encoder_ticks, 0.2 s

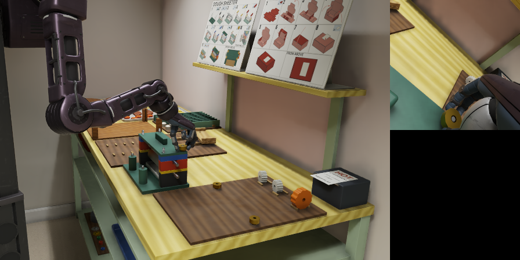R joints -14 16 2 117 0 -69 28, 380 -252 137, 0 0 -100, 93 -36 0, 19, tips 11 23 104, 21 54 105, 5 56 105, -8 33 50, -18 33 45. Torso joints 931. Base. Camera -362 -1057 486, 68 69 -26, 72 -70 3
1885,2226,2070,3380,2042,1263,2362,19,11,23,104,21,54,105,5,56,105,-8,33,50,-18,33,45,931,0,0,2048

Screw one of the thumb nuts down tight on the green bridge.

1896,2184,2076,3378,1972,1232,2419,5,15,44,97,18,42,101,5,45,101,-8,34,48,-18,34,44,931,0,0,2048
